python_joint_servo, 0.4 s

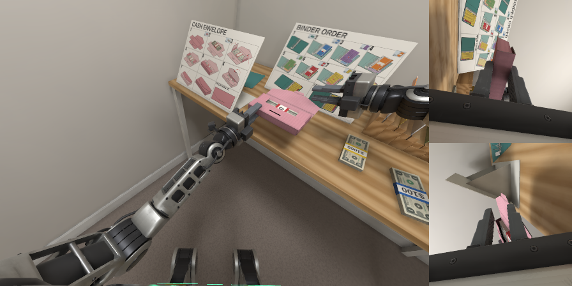R joints 62 76 -70 92 -33 28 10, 562 -320 942, 71 63 -31, -12 -34 -93, 22. L joints 19 -3 -39 88 -131 6 -127, 526 -130 899, 70 -69 17, -12 12 99, 24. Torso joints 329. Base. Camera 118 1 1199, 66 1 -75, 2 -100 0
right.servo_j([1.079, 1.323, -1.219, 1.602, -0.582, 0.488, 0.181])
right.gripper.move(0.022)
left.servo_j([0.340, -0.046, -0.681, 1.541, -2.291, 0.112, -2.221])
left.gripper.move(0.024)
torso.move(0.329)
base.move(0.000, 0.000, 0.000)

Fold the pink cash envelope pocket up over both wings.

right.servo_j([0.710, 1.135, -0.884, 1.352, -0.085, 0.665, -0.457])
left.servo_j([0.341, -0.045, -0.682, 1.542, -2.288, 0.107, -2.221])
left.gripper.move(0.015)
torso.move(0.330)
